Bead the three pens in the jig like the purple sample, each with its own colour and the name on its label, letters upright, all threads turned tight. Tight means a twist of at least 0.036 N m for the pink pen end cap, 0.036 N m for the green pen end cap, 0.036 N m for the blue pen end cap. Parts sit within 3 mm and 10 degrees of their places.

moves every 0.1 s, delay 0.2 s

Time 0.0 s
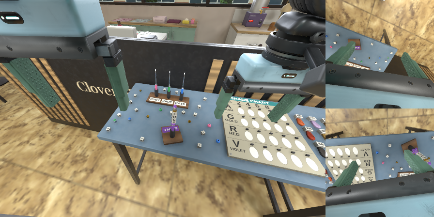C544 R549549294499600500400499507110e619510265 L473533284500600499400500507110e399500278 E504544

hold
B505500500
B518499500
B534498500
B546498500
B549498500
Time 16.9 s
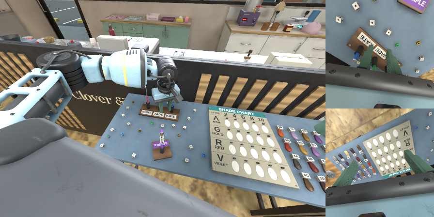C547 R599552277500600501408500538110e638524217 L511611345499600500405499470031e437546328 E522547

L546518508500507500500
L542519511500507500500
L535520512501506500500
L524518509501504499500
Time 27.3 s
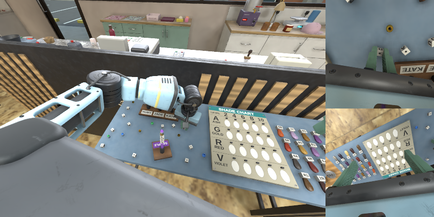C547 R599553278500600501408500538110e638524217 L531633336500600500413500549014e457559326 E522547

L478457515499494500500
L474456519499492500500
L471459520500492500500
L469462522500493500500
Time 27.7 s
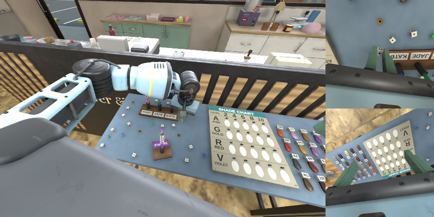C547 R599553278500600501408500538110e638524217 L525617340500600500410500544014e449550328 E522547

L467463523500493500500
L466466524500493501500
L465468525500493501500
L462472527500492500500
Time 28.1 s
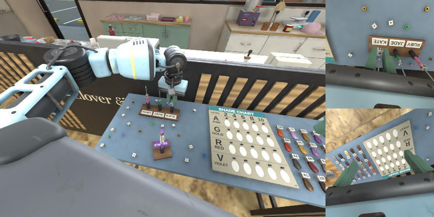C547 R599553278500600501408500538110e638524217 L510597351500600500405500532014e434540328 E522547

L461477528500493500500
L461484528500493500500
L464492526500494501500
L472501519500496501500e488496497
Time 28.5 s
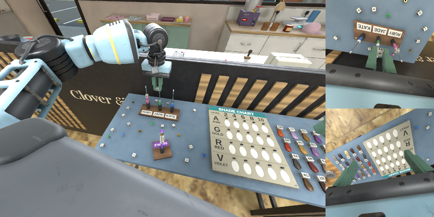C547 R599553278500600501408500538110e638524217 L495587361500600500403500522014e426536327 E522547

L482505513e492499498
L491504507
hold
hold
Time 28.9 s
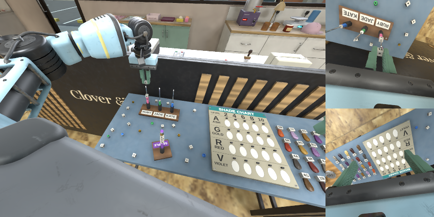C547 R599552278500600501408500538110e638524217 L482585370500600499401500516014e420535325 E522547

hold
L500501499
L500504499
L500505498
L501505498
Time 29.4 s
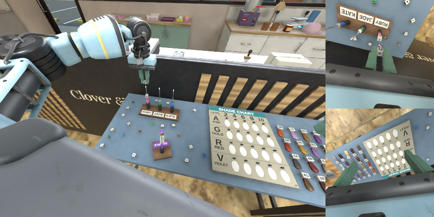C547 R599552278500600501408500538110e638524217 L482586371500600500401500516014e419536325 E522547

L501505499
L500506499
L500506500
L500506500
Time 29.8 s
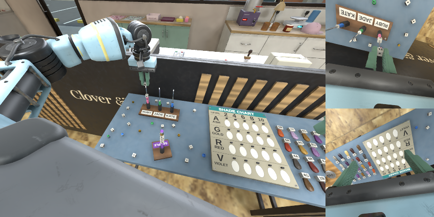C547 R599552278500600501408500538110e638524217 L482588370499600500401499516014e419537325 E522547

hold
L500501500
hold
hold
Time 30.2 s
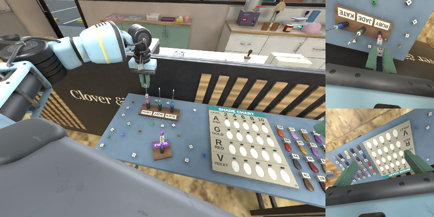C547 R599552278500600501408500538110e638524217 L482591370500600500401500516014e419538325 E522547

L500508500
L500516500500499500500
L500522500
L500523500
L500521500
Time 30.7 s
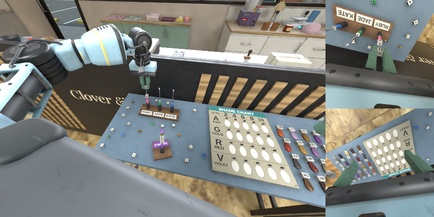C547 R599552278500600501408500538110e638524217 L482594370499600499401499515014e419539325 E522547

L500515500
L500508500
L500503500500500500517
hold
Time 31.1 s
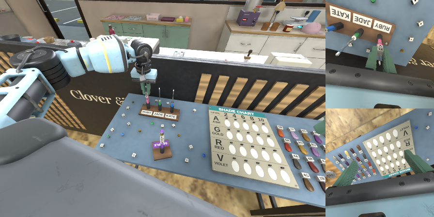C547 R599552278500600501408500538110e638524217 L482603370500600500401500515014e419544325 E522547

hold
hold
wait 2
L500489495
L500480488500499499500
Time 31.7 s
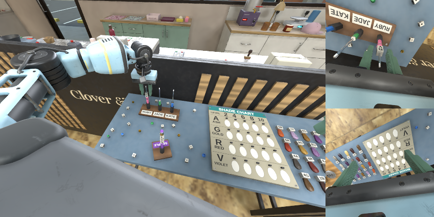C547 R599552278500600501408500538110e638524217 L482604370500600499401500515031e419544325 E522547

L502490473500496499500
L505508460500494500500
L511521457500494501500e492505497
L517527461500493500500e502507501
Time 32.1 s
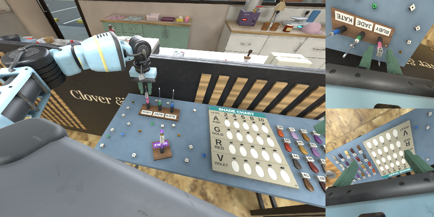C547 R599552278500600501408500538110e638524217 L482599364500600500401500512031e415542324 E522547

L524531466499493500500
L528533472499493500500
L530530479500494500500
L528530483500495500500
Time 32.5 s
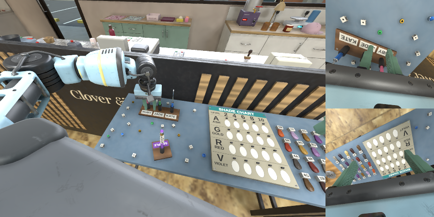C547 R599552277500600501408500538110e638524217 L491612345500600499400500501031e418547325 E522547

L521525490500496499500
L513519495
L506510498
hold
